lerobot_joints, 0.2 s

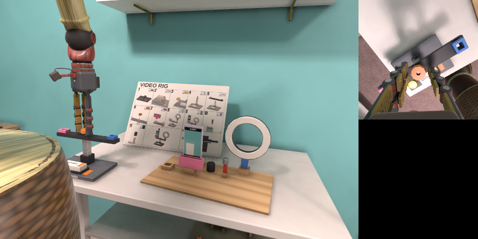R joints -14 9 38 102 0 30 46, 495 113 938, 0 0 -100, -54 -84 0, 42. Torso joints 279. Camera -148 -388 1142, 94 27 -22, 28 -96 3
{"j1.pos": -13.5, "j2.pos": 8.9, "j3.pos": 38.3, "j4.pos": 102.3, "j5.pos": 0.2, "j6.pos": 30.0, "j7.pos": 46.0, "grip.pos": 32, "t1.pos": 279.1}

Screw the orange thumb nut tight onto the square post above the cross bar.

{"j1.pos": -13.5, "j2.pos": 9.0, "j3.pos": 38.4, "j4.pos": 102.2, "j5.pos": 0.3, "j6.pos": 30.1, "j7.pos": 16.8, "grip.pos": 32, "t1.pos": 279.1}
